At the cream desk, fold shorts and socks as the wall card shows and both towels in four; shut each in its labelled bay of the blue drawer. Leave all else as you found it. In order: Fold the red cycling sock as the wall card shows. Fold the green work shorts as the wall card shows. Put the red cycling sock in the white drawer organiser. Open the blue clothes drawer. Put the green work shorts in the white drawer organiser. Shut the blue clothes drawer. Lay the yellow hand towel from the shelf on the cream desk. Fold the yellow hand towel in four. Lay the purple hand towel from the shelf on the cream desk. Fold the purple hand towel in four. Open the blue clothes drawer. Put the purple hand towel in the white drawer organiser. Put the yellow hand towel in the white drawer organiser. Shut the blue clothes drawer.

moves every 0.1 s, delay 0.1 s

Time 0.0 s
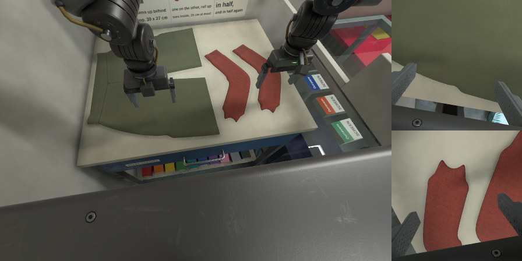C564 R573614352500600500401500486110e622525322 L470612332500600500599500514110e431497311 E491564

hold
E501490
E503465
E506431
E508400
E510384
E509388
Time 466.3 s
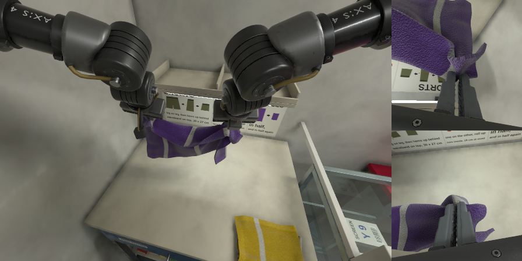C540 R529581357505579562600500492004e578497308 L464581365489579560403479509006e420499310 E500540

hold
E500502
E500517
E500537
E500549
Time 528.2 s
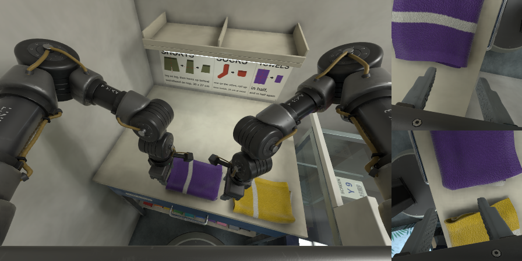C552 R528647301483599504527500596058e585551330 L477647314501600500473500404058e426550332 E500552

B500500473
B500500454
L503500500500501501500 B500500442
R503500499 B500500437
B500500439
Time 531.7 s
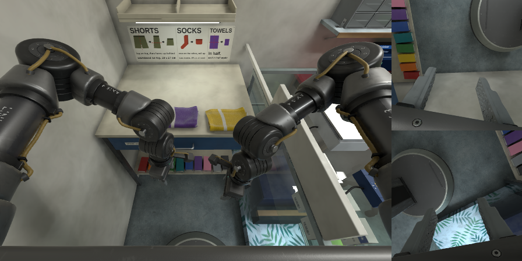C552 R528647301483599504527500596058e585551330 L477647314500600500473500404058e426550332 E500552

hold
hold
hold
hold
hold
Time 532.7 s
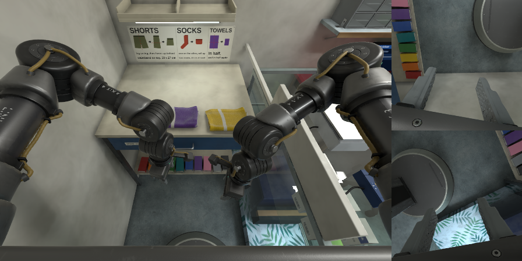C552 R528647301483598504527500596058e585551330 L476650320501600509478509403051e425552332 E500552

L495517535514493498500
L495517535514493498500
L496516535515493498500
L496517534515492497500e499515498
L496519533514492497500
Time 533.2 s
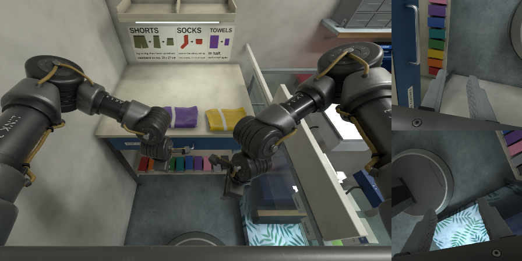C552 R528647301483599504527500596058e585551330 L474658336502595531489531405030e423559331 E500552

L497520533514492498500
L497522531514493498500
L498522527512496499500
L498522524509498499500
L500522522508500500500
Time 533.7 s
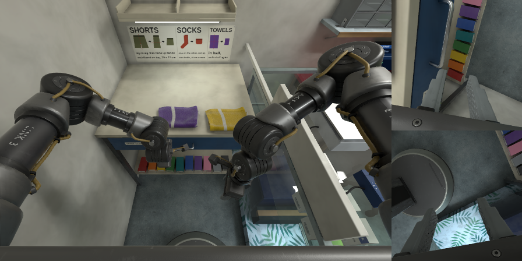C552 R528647301483599504527500596058e585551330 L472670352501586550499551414030e423570330 E500552

L500523520508500500500e497523494
L500524519507500500500e496526492
L499525519507500500500e497525492
L499525519507500500500e497525491
L500525518508500500500e500525491
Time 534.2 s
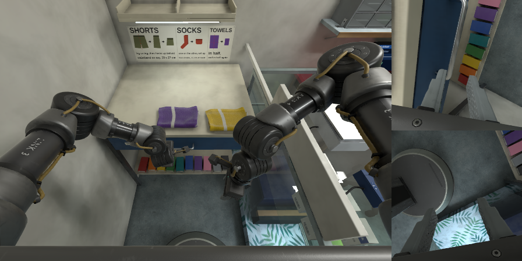C552 R528647301483599504527500596058e585551330 L472681361500580560499560420030e422582326 E500552

L500524518507500500500e500525490
L500523517507500500500e504521492
L500514512e504513495
L501506504
L502500501
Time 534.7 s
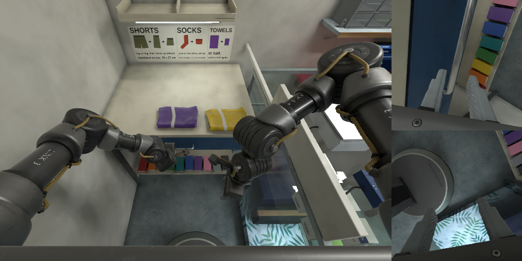C552 R528647301483599504527500596058e585551329 L472690368500575567499567425030e423591323 E500552

hold
hold
L500501501
L500502503
L500503504e498505497
L501504504501500500500e497507496
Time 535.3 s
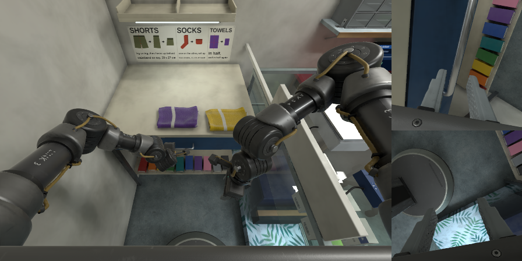C552 R528647301483599504527500596058e585551330 L472690369500575566499566425030e423591322 E500552

L500504504e497507496
L500504504e498505497
L500503505e501502499
L500504505
L501504505
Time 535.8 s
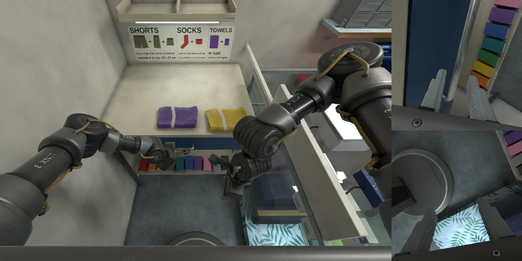C552 R528647301483599504527500596058e585551330 L472692371500574567499567426030e424594321 E500552

L500504505
L500504505
L500504504500501499500
L500504504
L499504504500500500500
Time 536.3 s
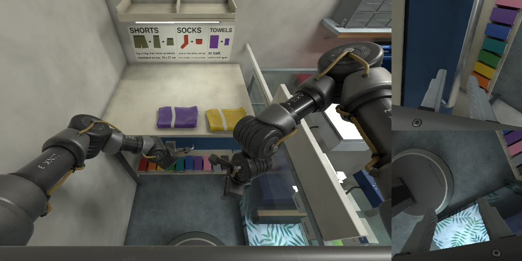C552 R528647301483599504527500596058e585551330 L473694373501574567499567426030e425595321 E500552

L500505504
L500505504
L501504504
L500504504
L500504504
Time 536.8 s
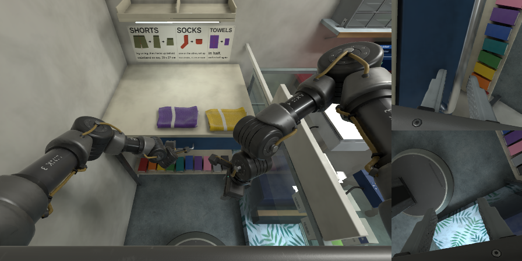C552 R528647301483599504527500596058e585551330 L473697375501574567499567426030e427596320 E500552

L499505504
L500504503
Le499504497
hold
hold
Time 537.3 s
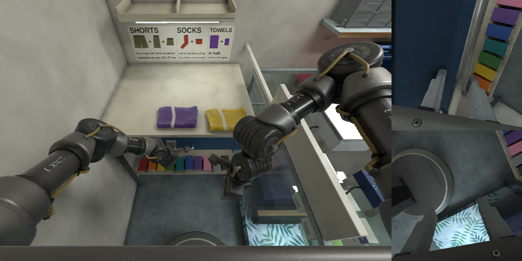C552 R528647301483598504527500596058e585551330 L473698377501574567499567426030e427598319 E500552

hold
L500500501500500500470
hold
hold
L500499500
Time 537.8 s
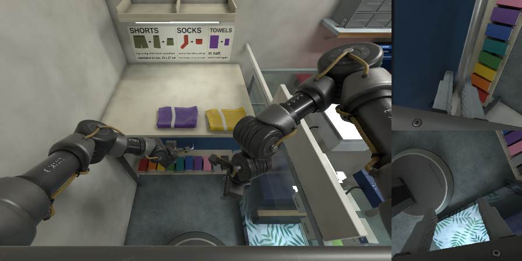C552 R528647301483599504527500596058e585551329 L473699377501574567500567426012e428598319 E500552

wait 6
L500499498
L500499490498500500500
L500499482495500500500
L500499474493501500500
L500499470493501500500
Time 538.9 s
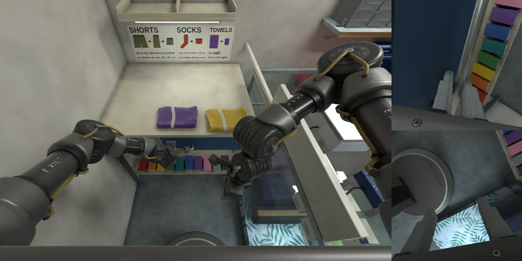C552 R528647300483599504527501596058e585551328 L472699372501577564500564423012e425598318 E500552

L500499470493501500500
L499499471493501501500
L499499472492501501500
L499499472492501501500
L499499472493501501500
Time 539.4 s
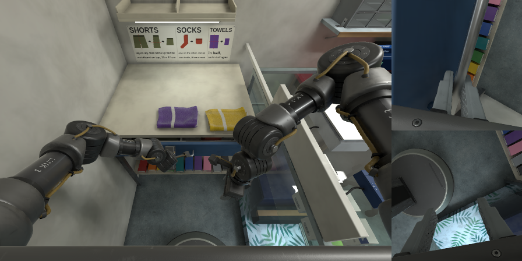C552 R528647300483599504527501596058e585551329 L472699362501583555500555417012e421598317 E500552

L499499472493501501500
L499499471493501501500
L499499471492501501500
L499499471493501501500
L499499472494501501500
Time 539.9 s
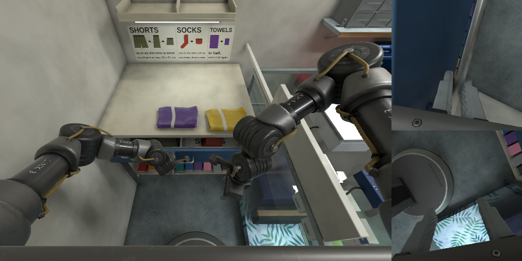C552 R528647300483599504527501596058e585551329 L472699352501589546500546411012e418599316 E500552

L499499472495501501500
L499499471494501501500
L499499471494501501500
L499499471494501501500
L499499472494501501500
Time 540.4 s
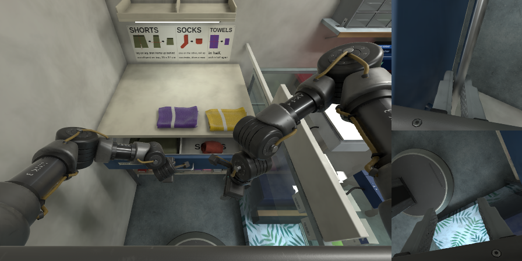C552 R528647300483599504527501596058e585551329 L472699340501592539500539408012e416601314 E500552

L499499472494501501500
L499499471494501500500
L499499470494501500500
L499499471494501500500
L499499472495501501500
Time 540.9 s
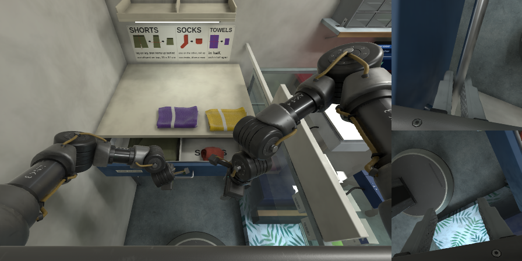C552 R528647300483599504527501596058e585551329 L472699330501595532500532405012e414603313 E500552

L499499472496501501500
L499499471496501501500
L499499471
L499499471497501500500
L499499472497501500500
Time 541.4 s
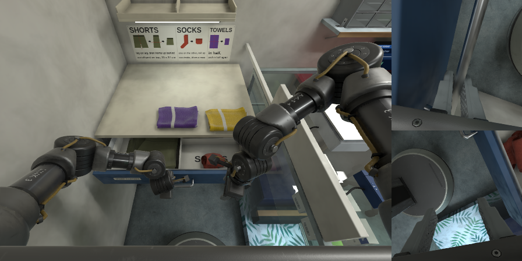C552 R528647300483599504527501596058e585551329 L472699320500596527500527404012e414606310 E500552

L499499471
L499499472497501500500
L499499471
L499499471497501500500
L499499471496501500500
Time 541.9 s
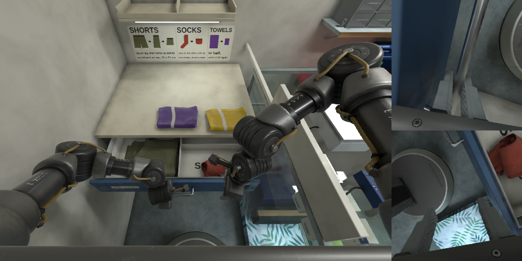C552 R528647300483599504527501596058e585551329 L472699308500597525500525403012e414610308 E500552

L499499472
L499500471497501500500
L499500471
L499500472497501500500
L499500473
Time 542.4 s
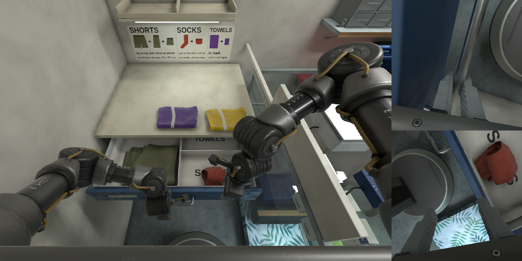C552 R528647300483599504527501596058e585551329 L472699299500597522500522403012e415613305 E500552

L499500473
L499500473497502500500
L499500473
L499500472
L499500472
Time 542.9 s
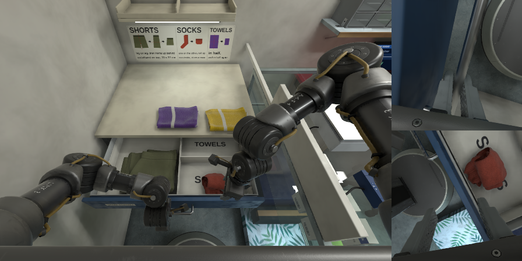C552 R528647300483599504527501596058e585551329 L472699289501598521500521402012e417617302 E500552

L499500472497501501500
L499500472
L499500473
L499500476498501500500
L499500482
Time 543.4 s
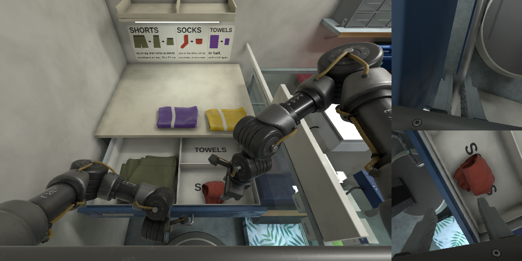C552 R528647300483599504527501596058e585551329 L472699280500598520500520402012e421621299 E500552

hold
hold
hold
Le503497505
hold
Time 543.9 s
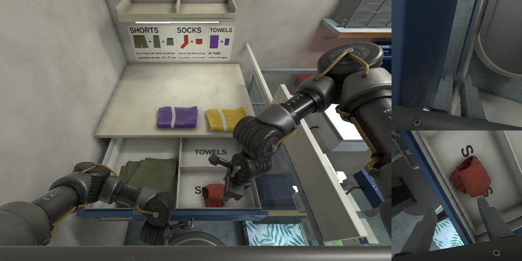C552 R528647301483599504527501596058e585551329 L472699278500598519500519402012e422621299 E500552

hold
hold
hold
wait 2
B497500500
B494500500
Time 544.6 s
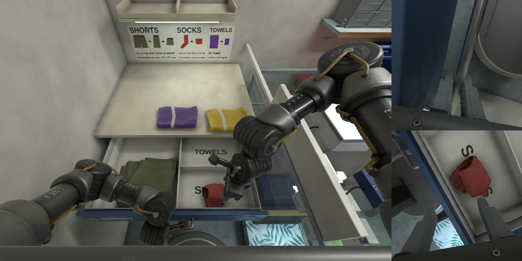C552 R528647300483599504527501596058e585551329 L472699278500598519500519402012e422621300 E500552

B492500500
B490500501
B488500501
B486500500
L498500492 B485500500
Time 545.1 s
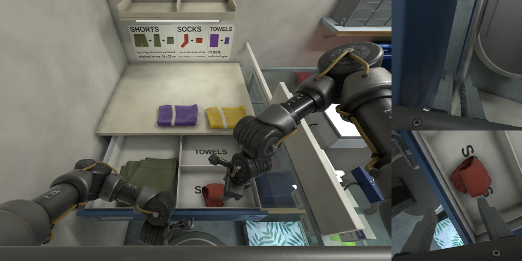C552 R528647300483599504527501596058e585551328 L472699279500598519500519402012e422621299 E500552

L500500499500500500500 B500500500
hold
hold
hold
hold
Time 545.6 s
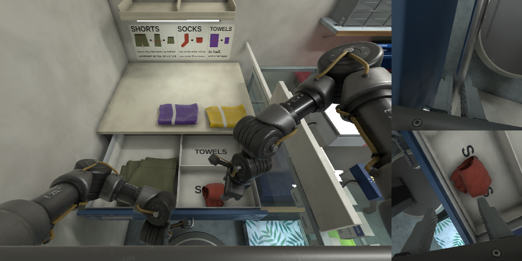C552 R528647300483599504527501596058e585551328 L472699278501598519500519402012e422621299 E500552

hold
hold
hold
hold
hold
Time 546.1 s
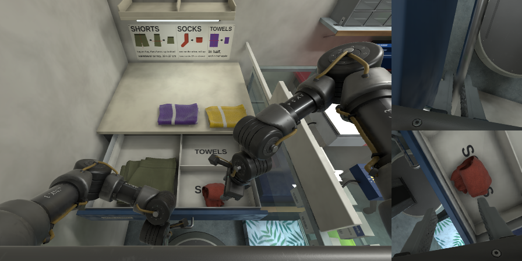C552 R528647301483599504527500596058e585551329 L472699279501598519500519402012e422621300 E500552

hold
hold
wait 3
L500500500500500500514
hold
Le503497504
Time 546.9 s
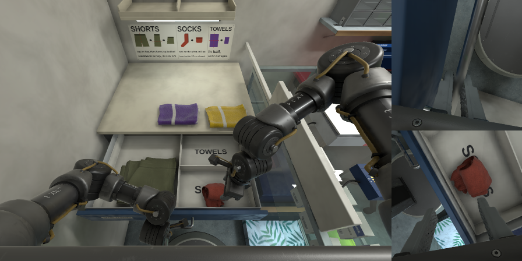C552 R528647301483599504527500596058e585551330 L472699279501598519500519402026e422621300 E500552

hold
L500499500
Le502497503
Le504495506
hold
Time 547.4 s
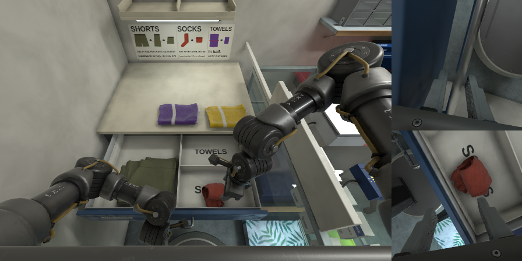C552 R528647301483599504527500596058e585551330 L472699279500598519500519402026e424619302 E500552

Le506495507
L501493498498500500500e511490512
L501484497496501500500e516482519
L500477495494501500500e517476523
L500475494494501501500e520475524
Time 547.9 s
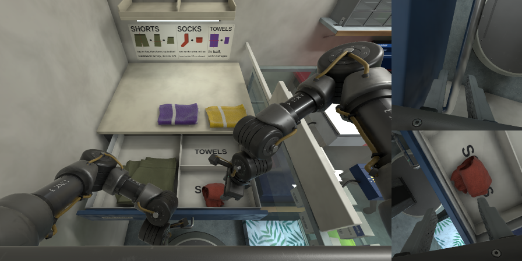C552 R528647301483599504527500596058e585551330 L472694278501599515499515401026e429612309 E500552

R501499501 L499475495493501501500e517472523
R503498503 L498474497493501501500e513468524
R505497506 L497474501493500500500e507464523
R505496507 L497474502493500500500e503463522
R505496507 L498475504493500500500e500462520
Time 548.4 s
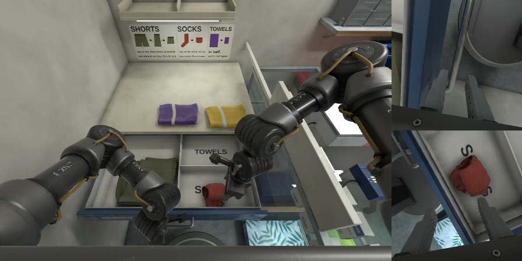C552 R529646302483599504527500596058e588550329 L471682277500600505499505400026e435597321 E500552

R505496506 L498475506493500500500e495464517
R507495510501498499500 L498474511495500500500e492465515
R510492517502496497500 L498471517e496458515
R511489523502494495500 L499471524e497454514
R510488526502493494500 L500475528
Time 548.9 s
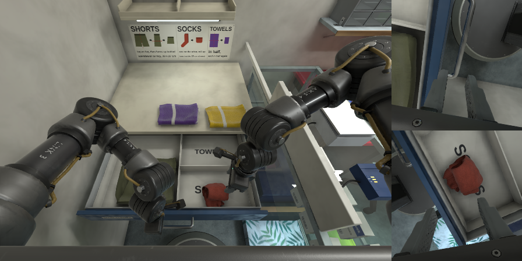C552 R534643309486599505522498597058e592545328 L470668284500600497498497400026e433577329 E500552

R508488527502493494500 L501479532501500500500
R506488528503493495500 L501481534
R504489528503493495500 L501483535
R504490527503492495500 L502484535501500500500
R505489528503492494500 L503483535
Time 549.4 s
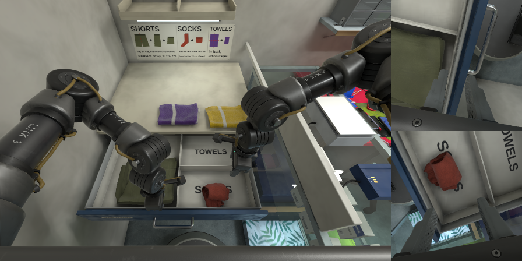C552 R537638321494600508511493599058e592537327 L471659299500600498498498400026e425563331 E500552

R506490528502493494500 L502483534501500500500
R505490526503495496500 L502482534503500500500e495476500
R505491524503498498500 L502481535504500500500
R506492522504499499500 L503480535505500500500
R506493521504500500500e504492497 L503480535505499500500
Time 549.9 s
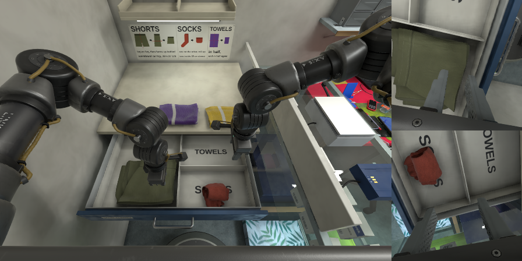C552 R540633334500599512501488599058e592533326 L472650316500600503498503400026e421552331 E500552

R506493521504500500500 L503480535506500500500
R505492522504500500500 L502481535506500500500
R505493522504500500500 L502481536506500500500
R505493522504500500500 L503481536506500500500
R506493522503500500500 L504482536505500500500e503483499
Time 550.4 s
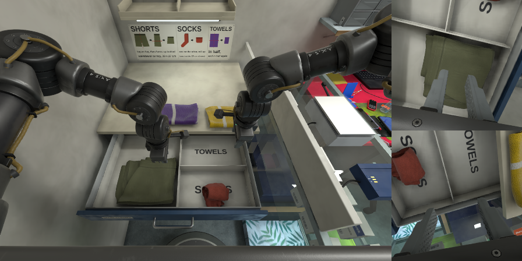C552 R543629346500598519501481598058e594530325 L474639336500599513498513401026e420543331 E500552

R506493522503500500500 L504482536505500500500
R506493522504500500500 L504482536506500500500
R506493521504500500500 L503482536506500500500
R506493521504500500500 L503482536506500500500
R505493521504500500500 L503482536506500500500
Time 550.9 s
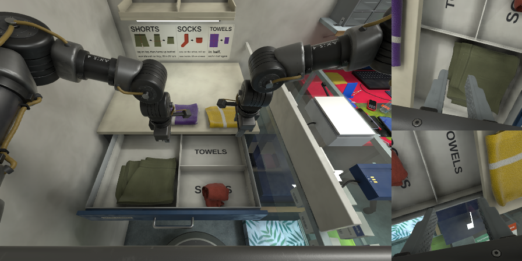C552 R546626357500597525501475597058e596529324 L476631354500598522498522402026e422537330 E500552

R505493522504500500500 L504481536506500500500
R506493522503500500500 L504481536505500500500
R505495517502500500500 L503486527504500500500
R502497508 L501493514
R500499501501500500500
